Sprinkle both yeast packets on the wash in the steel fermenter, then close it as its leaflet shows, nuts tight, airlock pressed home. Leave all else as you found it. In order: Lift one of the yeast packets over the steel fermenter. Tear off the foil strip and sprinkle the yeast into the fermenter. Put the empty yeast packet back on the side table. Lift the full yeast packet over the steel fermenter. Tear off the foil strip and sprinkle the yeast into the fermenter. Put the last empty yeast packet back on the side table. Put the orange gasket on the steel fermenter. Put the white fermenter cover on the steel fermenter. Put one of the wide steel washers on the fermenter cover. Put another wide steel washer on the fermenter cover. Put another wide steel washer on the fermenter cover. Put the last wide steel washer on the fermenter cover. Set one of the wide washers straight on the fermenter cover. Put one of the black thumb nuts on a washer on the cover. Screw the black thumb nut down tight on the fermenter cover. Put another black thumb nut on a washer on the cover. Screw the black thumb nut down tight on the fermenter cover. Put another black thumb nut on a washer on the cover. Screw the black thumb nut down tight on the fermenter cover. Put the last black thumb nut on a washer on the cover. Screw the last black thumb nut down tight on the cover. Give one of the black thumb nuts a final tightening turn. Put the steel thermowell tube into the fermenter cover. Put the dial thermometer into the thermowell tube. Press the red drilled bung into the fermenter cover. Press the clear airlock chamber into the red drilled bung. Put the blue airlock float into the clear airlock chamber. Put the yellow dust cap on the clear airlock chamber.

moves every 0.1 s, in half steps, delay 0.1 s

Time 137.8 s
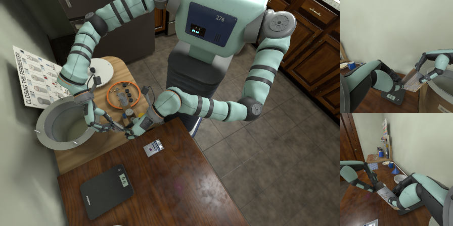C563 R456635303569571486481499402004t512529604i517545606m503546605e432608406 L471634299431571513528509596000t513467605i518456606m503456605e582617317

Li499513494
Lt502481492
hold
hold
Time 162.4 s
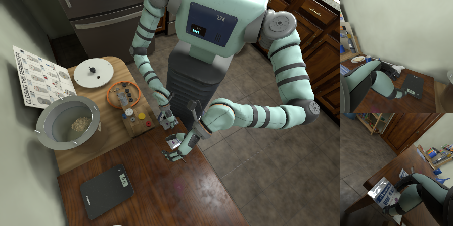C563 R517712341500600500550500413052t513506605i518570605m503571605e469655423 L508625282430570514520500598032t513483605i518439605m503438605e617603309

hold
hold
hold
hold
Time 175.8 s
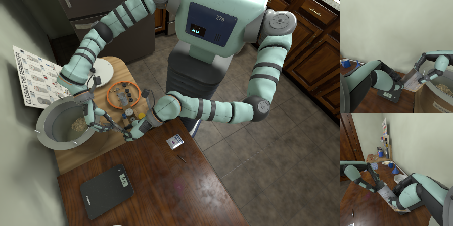C563 R456635303570570486480500402004t513528604i517545605m503545605e436616405 L471634298431570521532504595002t513469605i518455606m503454605e583609313

Lt501486496i499507498m501501499
Lt502478493i499510496m501502498
Lt503476490i499514494m500505497
Li499515494m500506497
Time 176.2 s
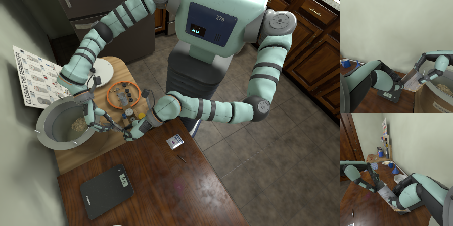C563 R456635303570570486481500402004t513528604i517545605m503545605e436616405 L471634298431570521532504595000t512466605i518455606m504454605e583609313

Li497516493
Lt502479491
hold
Rt501512496i500492497
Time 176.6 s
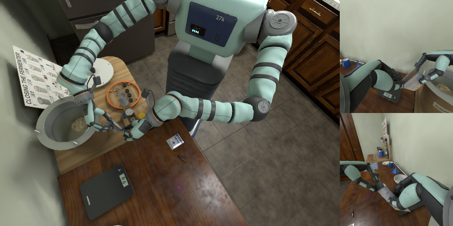C563 R456635303570570486481500402005t513528604i517545605m503545605e436616405 L471634298431570521532503595000t513467605i522457606m504454605e583609313

hold
hold
Rt502517494i499490496m500494497 L506496503t503474488i494517492m500507496
Rt504528487i498483491m501490495 L507496501t506463477i494524486m500512493
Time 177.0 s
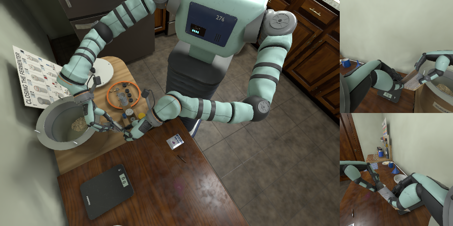C563 R456635303570570486480500402004t513527604i518544605m503545605e436616405 L471634298431570521532503595000t513467605i521457606m504454605e583609313

Rt505537478i498477486m501487492 L508496500t507459472i494528483m501513492
Ri498476485m501487492 L513496498t507459472
Rt504536478i497475485m500486492 L514496496i496529482
L517496496i497530482
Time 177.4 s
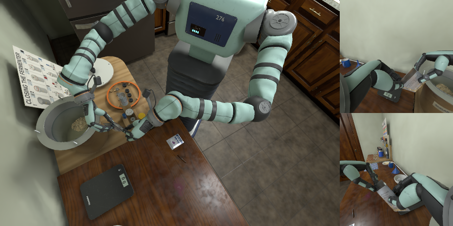C563 R457635303570570486481500402002t514530603i518545605m504544605e436616405 L472634298431569521532503595000t513466605i518456606m501456604e584609313

Rt504535479 L518496495
L515496498
L514496499
L515496498
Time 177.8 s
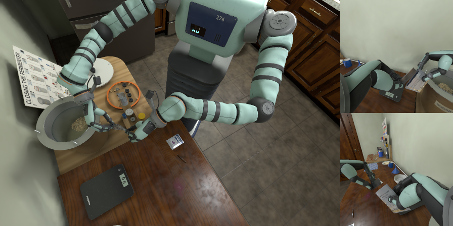C563 R456635303570570486480500402002t514530603i518545605m504545605e436616405 L475634297431569521532504595000t513465605i518456606m501456604e587609312

L520494496
L522492496
L524490494e519488490
L522490496
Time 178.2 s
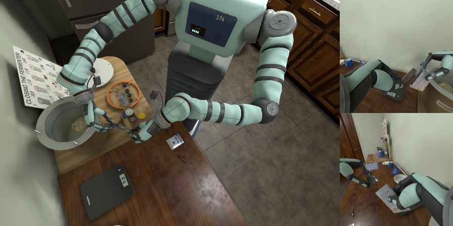C563 R456635303570570486481500402002t514530603i518545605m504545605e436616405 L478633296431569521532504595000t513465605i518456606m501456604e591608311

L515492498
Ri497473484
Lt506460473i497530481m503512493
hold
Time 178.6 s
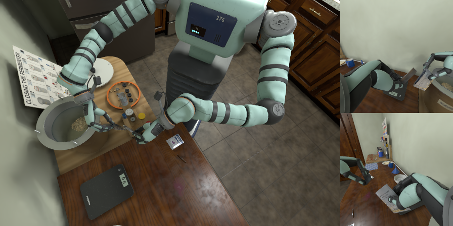C563 R456635303570570486481500402002t514530603i518545605m504545605e436616405 L481632295431569521532504595000t513465605i518456606m501456604e593608310

hold
R488496505497500503500t503529485i498477487m500487493 L513508501497502497500t505465479i497525486m499509496
R471494511495502506500t502524489i498481490m500489494 L527522500495504493500t504470484i498521489m498507497
R451494518490506508500t501520492i498484492m500491495 L541536499494506489500t504474488i498518492m499507497
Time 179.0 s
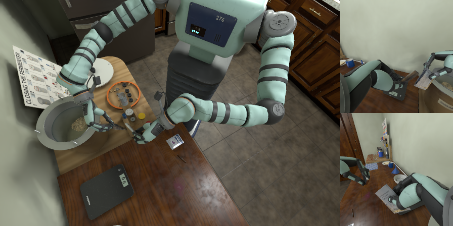C563 R455635303569571486481499402002t514530603i518545605m504545605e435616405 L482633295432570520533504594000t511466605i518457606m505454605e594608310

R433492523485508511500t501517494i499485493m500492496 L551546497489508485500t504477490i498516493m501509496
R419492527482510514500t501516494i498487494m501493496 L562558497488510481500t504479491i499516493m501508496
R411492530482512514500t501515495i498488495 L569566495488510481500t504479491i499513494
R408496530481512515500t500514495i501489495m500495497 L572570495487512478500t504480492i499512495m500507497
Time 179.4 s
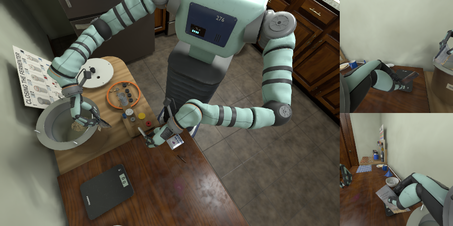C563 R440634307562574475476487404003t514529604i515545605m504544605e433617412 L492644294441579519539507592000t511467605i517457606m504454605e602610310

R407500532482510517500 L572568495487512478500t505481493i501512495m500506497e541498502
R407504532484510518500t500513496m501496498 L570568493487510478500t505482493e538498502
R408508530484512518500i501490496 L571570496487510478500e534502504
R410512532484512518500 L571570496490512478500
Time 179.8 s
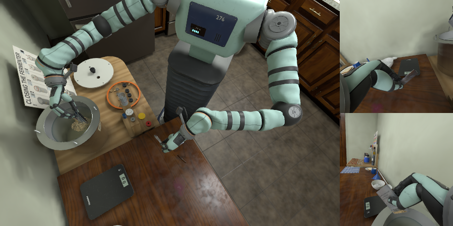C563 R419635314551576460471471409003t514529604i516545605m504544605e432618418 L508661293456589515547509588000t511467605i518456606m503454605e612611310

R414512530485510519500t500513496 L569568495490512478500t503482493
R422514527487510518500 L571570496489510477500
R436512523488508516500i499491496 L571570496489510477500t503483493m501505497
R454506518492506512500 L571570496490512478500
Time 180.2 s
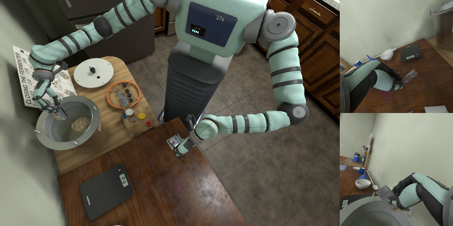C563 R397639320535577446468456416004t513528604i518545605m504545605e434621419 L526679291475596509557507582000t512467605i519456606m503454605e621613313

R471502511495506506500 L569568495490512478500
R486500506497504503500 L569566495490510478500t504483494m500505498
L565564497492508479500e507508507
L551556497493508483500
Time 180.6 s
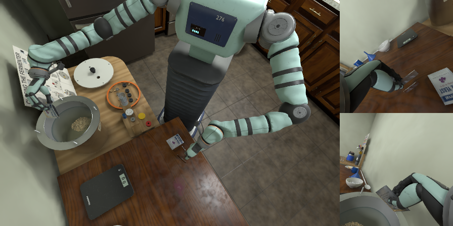C563 R390640322531576443468452419004t513528604i517545605m504545605e434621418 L539693290490599504564503577000t512467605i519456606m504454605e624615314

L534548498495506488500
L518544500
L509542502
L504536501499500499500
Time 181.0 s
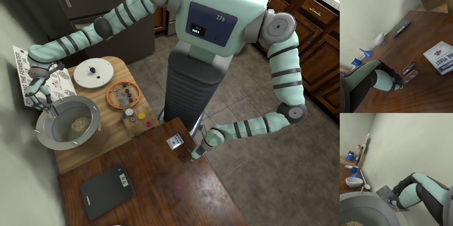C563 R390640322530576443468452419004t513528604i517545605m504545605e434621418 L548706289500600501567500574000t512467605i519456606m503454605e624621317

L501528501
L501514501
hold
hold
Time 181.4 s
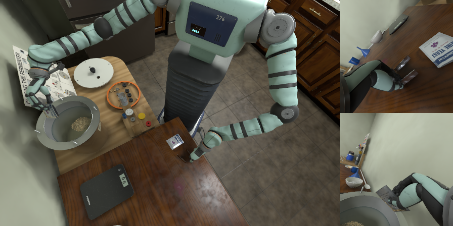C563 R390640322530576443468452419004t513528604i517545605m504545605e434621418 L548712289500600500567499574000t512467605i519456606m503454605e622623318

hold
Rt502513496
Lt502491497i499506498m500503499
Lt501500500i500501500m500501500
Lt500501500i500499500m500499500
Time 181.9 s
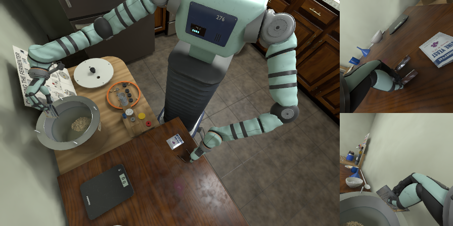C563 R390640322530576443468452419004t514528604i517545605m504545605e434621418 L548712289500600500567499574000t512467605i519456606m503454605e622623318

Lt500502500i500499500m500498500
Lt500501500i500498500m500497500
Lt500502500i500494501m500497500
Lt501507499i501486499m500492500
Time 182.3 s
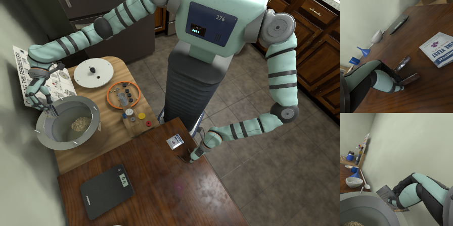C563 R390640322530576443468452419004t514528604i517545605m504545605e434621418 L548712289500600500567500574004t512470606i518457606m503451605e622623318

Lt501513498i500480498m500487500
Lt501512499i499482499m500487500
Li499491500m500493500
Lt500503500i499499500m500498500
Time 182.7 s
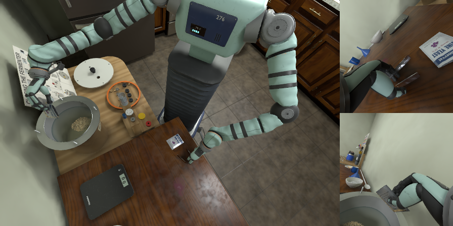C563 R390640322530576443468452419004t514528604i517545605m504545605e434621418 L548712289500600500567500574031t513482604i518437605m503438605e622623318

hold
R503494500499498504500 L501488501
R503494500499496510500 L501472501
R500492500499494516500 L504454501
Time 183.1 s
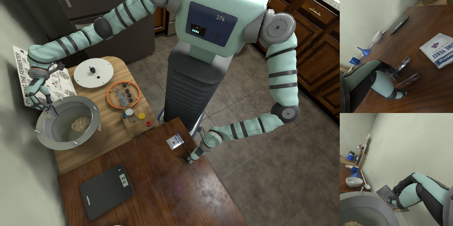C563 R390640322529577443471450418004t514528604i517545605m504545605e434621418 L548709289500600500567500574033t513483604i517439605m503438605e623622318

R500490500498492523500 L510440501e520458483
R500490500497492527500 L526430501e532446483
R499490499497490530500 L543422503
R500490497498488533500m499496498 L555414504
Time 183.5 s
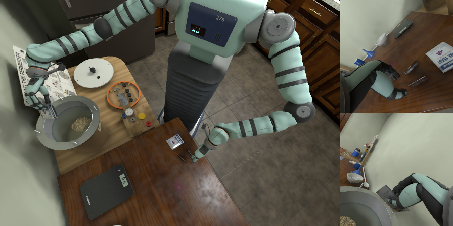C563 R389639321517581443486445418004t514528604i517545605m504545605e434621417 L553694290500600500567500574033t513483604i517439605m503438605e632611315

R500490497498488536500 L561410504
R500490497498490536500 L564410504
R499490499499490534500 L564408506500498500500
R499490499498488533500 L558412507
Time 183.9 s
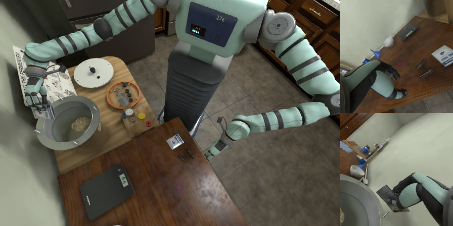C563 R388638320502582443506443418004t514528604i517545605m503544605e434621416 L565677290500600500567500574033t513483604i517439605m503438605e643598317

R500492500498488533500 L551420506e542424525
R506494500499490531500 L543438506503498500500
R511494499499492528500 L531456504
R517494499499492526500 L518472500
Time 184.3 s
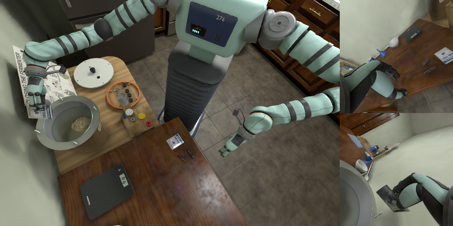C563 R388636320485580441528446420004t514528604i517545605m503544605e435622416 L575661291500600500566500575033t513483604i517439605m503438605e654581323

R518494500499492526500 L507486501500500500500
R518494500497490527500
R520494502499490526500 L501498501
R520494502499492526500t500513496m501497499
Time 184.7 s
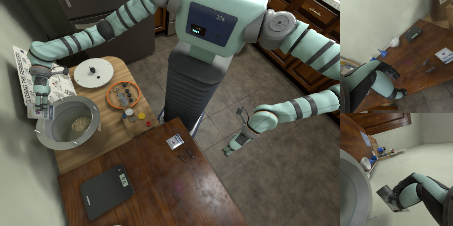C563 R391636319475575439542452423004t514528604i517545605m503544605e435624418 L576660291500600500566500575033t513483604i517439605m503438605e655580324

R520496502497492527500
R520494502497490527500
R521494503499490526500
R523494502499490526500
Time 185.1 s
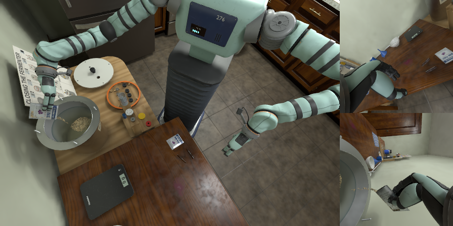C563 R395635319465568436556461427004t513529604i517545605m504545606e436627421 L576660291500600500566500575033t513483604i517439605m503438605e655580324

R523496502500492527500
R523496502500492527500m500495497
R521496503499490526500
R520496505497490527500
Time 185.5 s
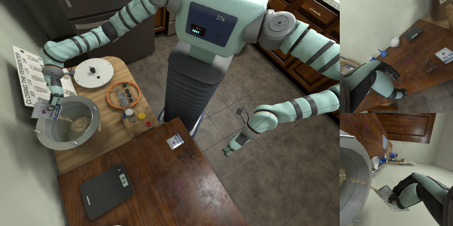C563 R400634319456560433567473431004t513529604i517545605m503545606e437629424 L576660291500600500566500575033t513483604i517439605m503438605e655580324

R516496503497490530500
R511498502499490531500
R511498502499490531500
R509500502499490531500
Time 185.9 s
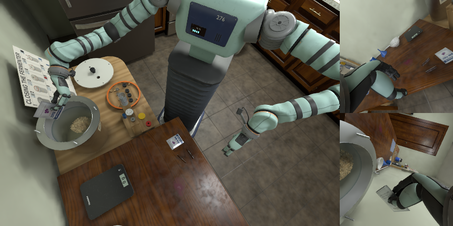C563 R402634319448548429577489437004t513529604i517545605m503545606e438631426 L576660291500600500566500575033t513483604i517439605m503438605e655580324

R509500502499490528500
R506498503498492523500
R504498504499494516500
R503492503499496510500
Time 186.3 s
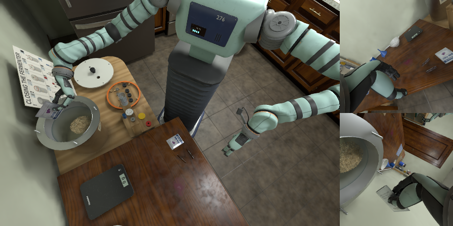C563 R404634319445537425581504442004t513529604i517545605m503545606e439632427 L576660291500600500566500575033t513483604i517439605m503438605e655580324

R501482501
R501486501
R501504501m500496498
R501506501
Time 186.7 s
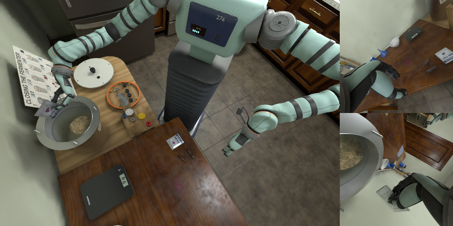C563 R404632319445535424582506443004t513529604i517545605m503545606e439632427 L576660291500600500566500575033t513483604i517439605m503438605e655580324

R500490503
hold
R501502501
R501510501
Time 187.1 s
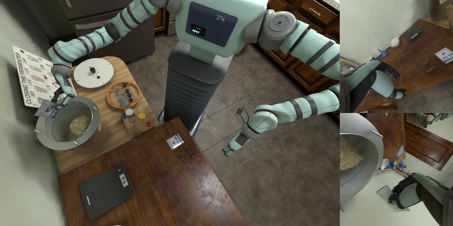C563 R404633319445535424582506443004t513529604i517545605m503545606e439632427 L576660291500600500566500575033t513483604i517439605m503438605e655580324

R501506501
hold
hold
hold
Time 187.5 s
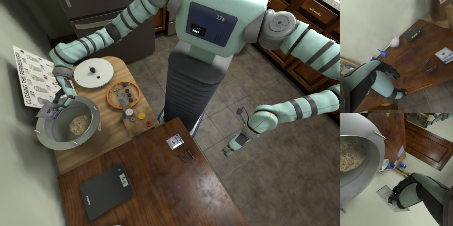C563 R404634319445535424582506443004t513529604i517545605m503545606e440633427 L576660291500600500566500575033t513483604i517439605m503438605e655580324

hold
hold
R499496504 L500498503
hold
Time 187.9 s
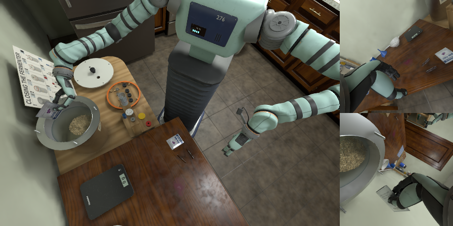C563 R404634319445535424582506443004t513529604i517545605m503545606e440633428 L576660291500600500566500575033t513483604i517439605m503438605e655580324

hold
hold
R501496501
hold
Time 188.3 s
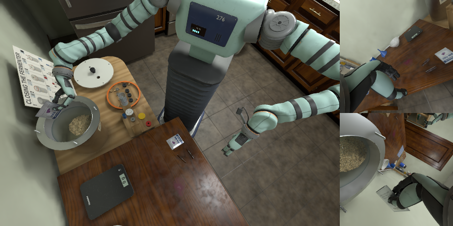C563 R403634320445535424582506443004t513529604i517545605m503545606e440633428 L576660291500600500566500575033t513483604i517439605m503438605e655580324

hold
hold
hold
hold
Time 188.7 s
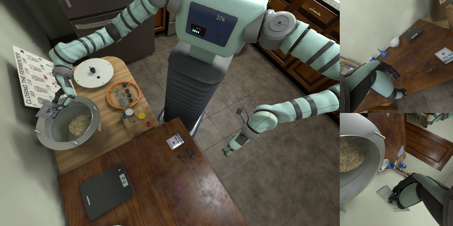C563 R404634320445535424582506443004t513529604i517545605m503545606e440633428 L576660291500600500566500575033t513483604i517439605m503438605e655580324

hold
R515500492501504496500
R533506481504506490500
R553510467506510481500
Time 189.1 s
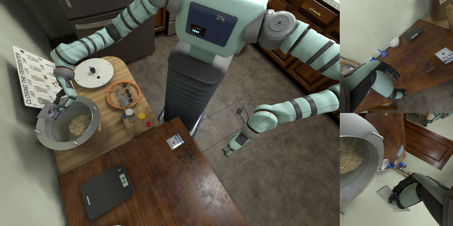C563 R407635317444538426581504441004t513529604i517545605m503545606e440633426 L576660291500600500566500575033t513483604i517439605m503438605e655580324

R571514457509514475500
R582518450508516473500e527520452
R589520446510516471500e539526441
R593524447512514468500e543524437
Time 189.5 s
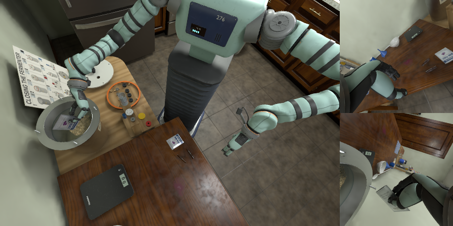C563 R421639308445552434574494433004t513529604i517545605m503545606e443636420 L576660291500600500566500575033t513483604i517439605m503438605e655580324

R594526450512514468500e546520439
R592530454512512468500e549518442
R591534458512508468500e551514446
R592540464514506467500
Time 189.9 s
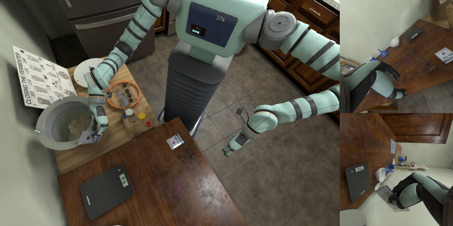C563 R442647297454570445565484425004t513529604i517545605m503545606e454640407 L576660291500600500566500575033t513483604i517439605m503438605e655580324

R592542467514504467500t501513495m501497499
R588550474515502468500
R587554481517500469500
R585560493517498469500
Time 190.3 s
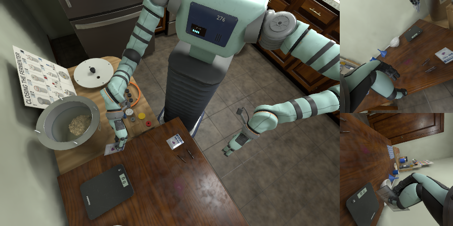C563 R465660290474586457557478421004t513529604i517545605m504546606e467643396 L576660291500600500566500575033t513483604i517439605m503438605e655580324

R579564501518498471500e525506487
R576570512520496472500e515504495
R570572520518494474500e506502500
R568574526518494474500e506502500
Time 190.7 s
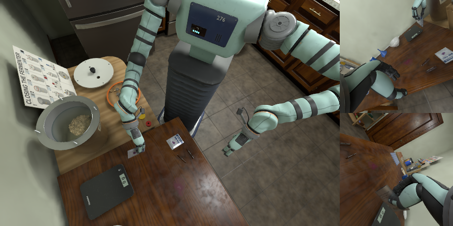C563 R483676291494595470555477419004t513529604i517545605m504546606e471644395 L577660291500600500566500575033t513483604i517439605m503438605e655580324

R562574526520494475500e505500497
R552564523516494479500e504496493
R536556516511496485500e501494490
R520550510507498490500m500495498e507496490
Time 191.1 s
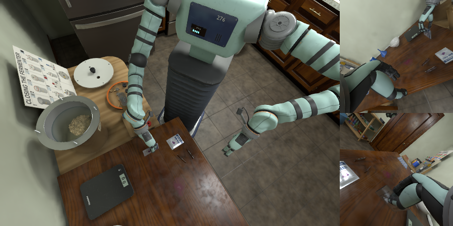C563 R495691296510598481554479419004t513529604i517545605m504546606e472644394 L577660291500600500566500575033t513483604i517439605m503438605e655580324

R509544508
R503536505
R500530503
R499516501
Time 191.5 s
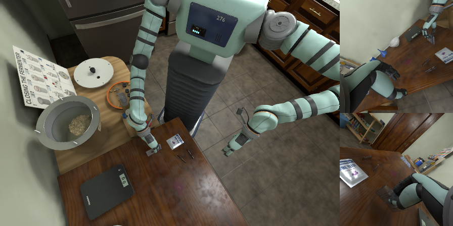C563 R497701297512598482554479419004t513529604i517545605m503545606e475645393 L576660291500600500566500575033t513483604i517439605m503438605e655580324

hold
hold
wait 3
R497498503
hold
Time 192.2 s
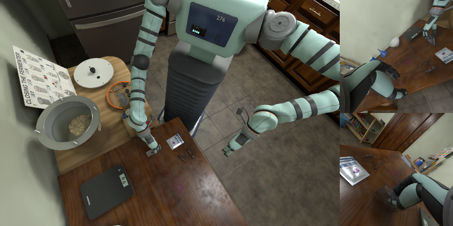C563 R496702297512598482554479419004t513529604i517545605m503545606e475645392 L576660291500600500566500575033t513483604i517439605m503438605e655580324

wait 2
Rt500506498i500495498m500497499
Rt500501500i500499500m500499500
Rt500499500i500501500m500501500
Rt500499500i500502500m500502500
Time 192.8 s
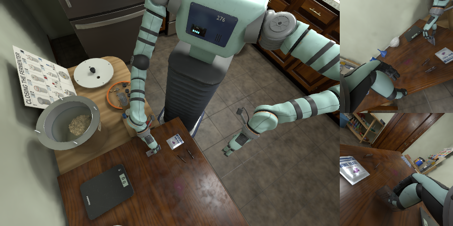C563 R496702297512598482554479419005t513528604i518546605m503546607e475644392 L576660291500600500566500575033t513483604i517439605m503438605e655580324

Rt500498500i500502500m500503500
Rt500498500i500503500m500503500
Rt500492500i500510500m500512499
Rt500489500i500513500m500514499
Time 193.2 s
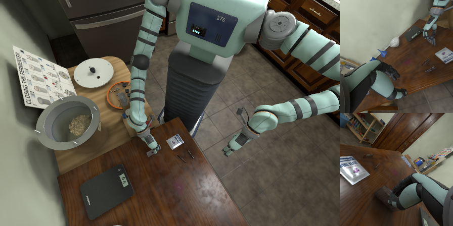C563 R496702297512598482554479419011t513526604i518549606m503549607e475644392 L576660291500600500566500575033t513483604i517439605m503438605e655580324

Rt500491500m500511499
Rt500497501
hold
Rt500501500
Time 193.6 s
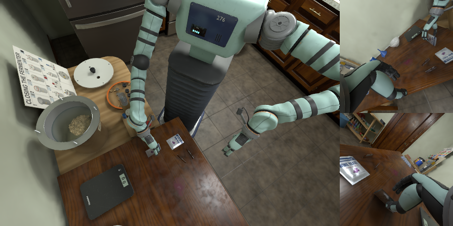C563 R496702297512598482554479419032t513517605i518561606m503562605e475644392 L576660291500600500566500575033t513483604i517439605m503438605e655580324

R496496507
R490496518
R487496523
R486496528
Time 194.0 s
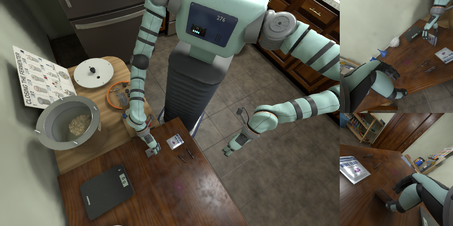C563 R495702299512598482554479419031t513517604i518561606m503562605e473646395 L577660291500600500566500575033t513483604i517439605m503438605e655580324

R486490528
R489480525
R491466519
R495452512
